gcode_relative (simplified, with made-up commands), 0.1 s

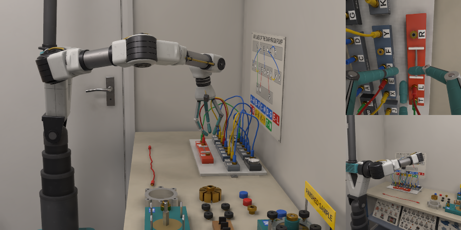R 650 -115 112, 16 8 -98, -82 57 -8, 22, tips 0 -17 200, 15 9 199, -15 9 200. Base. Camera 350 -1933 583, 8 97 -21, 100 -8 0

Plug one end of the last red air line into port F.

G91 G1 X-12.2 Y2.8 Z3.0 A1.2 B-0.6 C6.4 S21.3
